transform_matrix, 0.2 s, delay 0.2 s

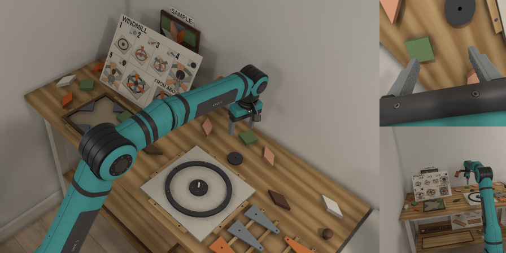R 909 73 95, 0 1 -100, -99 12 0, 78. Camera 74 -638 1176, 45 54 -71, 81 -59 7
matrix: -0.125 -0.992 -0.004 0.909 -0.992 0.125 0.006 0.073 -0.006 0.005 -1.000 0.095; gripper: 0.078

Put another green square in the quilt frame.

matrix: -0.160 -0.987 0.002 0.957 -0.987 0.160 0.001 0.072 -0.001 -0.002 -1.000 0.072
